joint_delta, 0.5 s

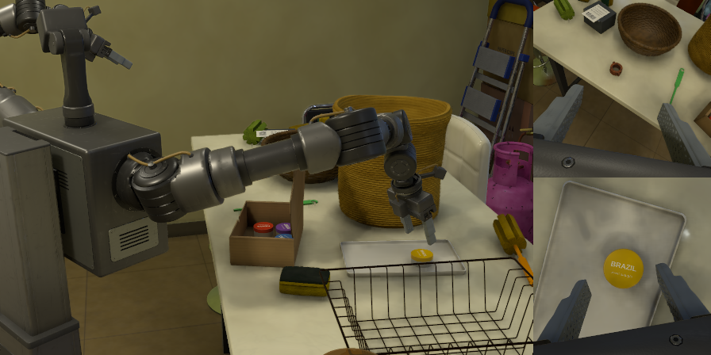R joints 113 45 -125 80 -61 4 -41, 649 -461 86, 33 -8 -94, -24 -97 0, 68. L joints 20 118 27 129 -60 18 -39, 424 402 420, 78 -17 -60, -21 -98 1, 78. Torso joints 720. Base. Camera -706 -1352 800, 65 68 -34, 72 -70 -2

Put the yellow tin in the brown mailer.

R440494501473546479491500 L502499500500499501500500 B500500500
